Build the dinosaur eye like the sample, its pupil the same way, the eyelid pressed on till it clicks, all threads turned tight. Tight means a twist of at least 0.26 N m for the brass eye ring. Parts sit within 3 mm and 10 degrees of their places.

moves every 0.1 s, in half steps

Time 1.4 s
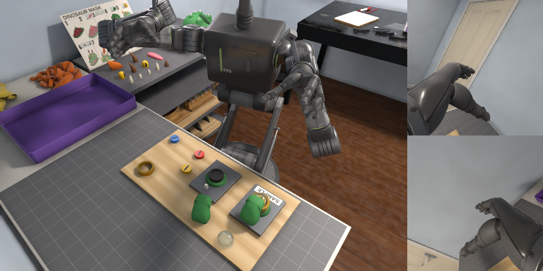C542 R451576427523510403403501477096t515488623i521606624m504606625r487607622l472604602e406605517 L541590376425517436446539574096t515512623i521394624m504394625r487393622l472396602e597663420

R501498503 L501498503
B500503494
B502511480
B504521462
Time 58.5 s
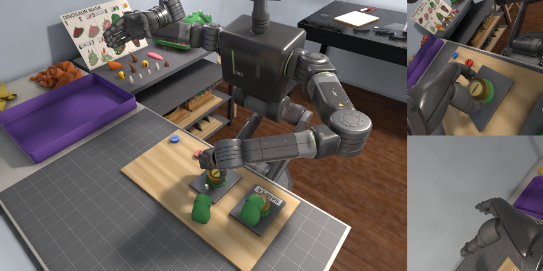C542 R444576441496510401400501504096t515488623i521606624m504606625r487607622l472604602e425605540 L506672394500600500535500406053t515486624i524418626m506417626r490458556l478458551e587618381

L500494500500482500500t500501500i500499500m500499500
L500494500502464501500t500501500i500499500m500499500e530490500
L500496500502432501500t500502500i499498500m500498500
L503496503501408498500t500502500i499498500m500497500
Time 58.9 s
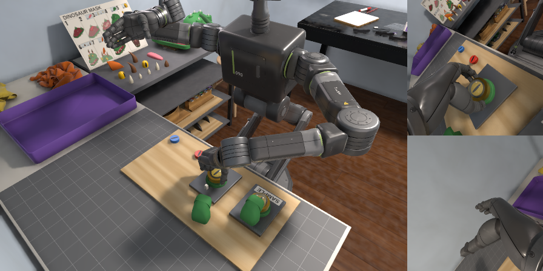C542 R443577441496510401400501504096t515488623i521606624m504606625r487607622l472604602e425605540 L505672394500600500557500418057t515488624i525415626m506416626r490458556l478458551e593616381

L505496504501402498500t500507500i499495500m500495500r500501502l500501502e570476508
L503496503502408501500t500506500m500498500r500501504l500501503e554460510
L501498503502414501500t500504500i500499500l501502506
L500498504502422501500r500501506l500501503
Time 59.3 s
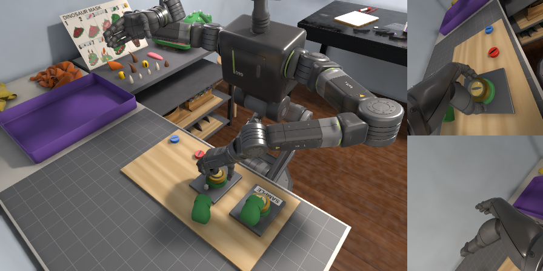C542 R444576441496510401400501504096t515488623i521606624m504606625r487607622l472604602e425605540 L506672394500600500595500468067t515494624i524411626m506412626r490459559l478460554e604610383

L500498504500424500500
L502498505501424498500i500501500m500500499r500501504l500500502e506496500
L500498504501420498500
L499498502500416500500r500500502
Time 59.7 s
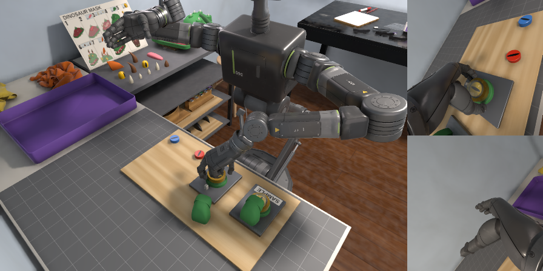C542 R444577441496510401400501504096t515488623i521606624m504606625r487607622l472604602e425605540 L506672395501600501598499520066t515494624i524412626m506412625r490460565l478460557e605608383

L497498501500406500500l500500502
L499498502500396500500
L499498502500392500500e405494495
L499498502498388499500l501501501
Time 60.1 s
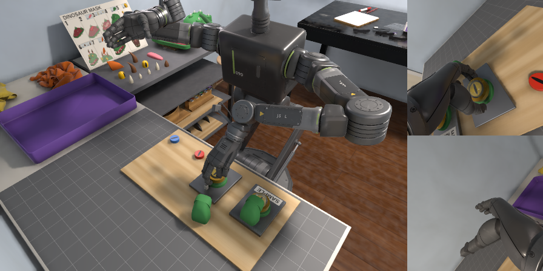C542 R444576441496510401400501504096t515488623i521606624m504606625r487607622l472604602e425605540 L506672395500600501563500577066t515494624i524413626m506412625r490460566l478460559e593608381

L497498501499388497500
L499500502501388498500e387504511
L499498502501390498500e391484522
L501500503502392496500e400450532
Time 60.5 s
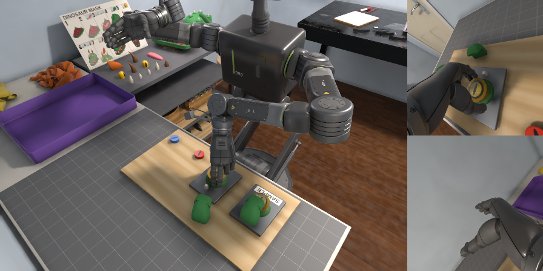C542 R444577441496511401400501504096t515488623i521606624m504606625r487607622l472604602e425605540 L505672395499600500493500600066t515494624i524413626m506412625r490460566l479461560e572607383

L499498502502400496500e412434539
L500496500501414498500e429438540
L502496501500446500500
L502498501500476500500
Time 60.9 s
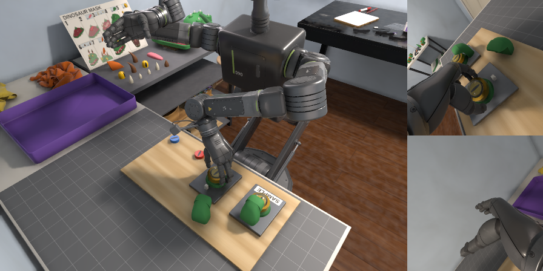C542 R443577441496510401400501504096t515488623i521606624m504606625r487607622l472604602e425605540 L505672395499600500440500580066t515494624i524413626m506412625r490460566l479461560e558597390

hold
hold
hold
L502498501500502500500t500495500i500504500m500505500
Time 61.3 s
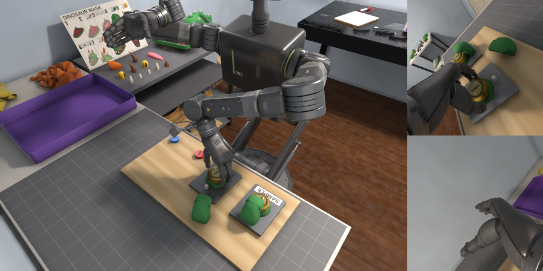C542 R444576441496510401400501504096t515488623i521606624m504606625r487607622l472604602e425605540 L505672395500600500438500578066t515494624i524413626m506412625r490460566l479461560e558597390

L502498501500504500500t500490500i500509500m500511500
L503498499500506500500t500489500i500511500m500512500
L502498501500512500500t500499500i500500499m500501500
L501498503500534500500t501489499i499504500m500504499r500500498l500500498e517488496
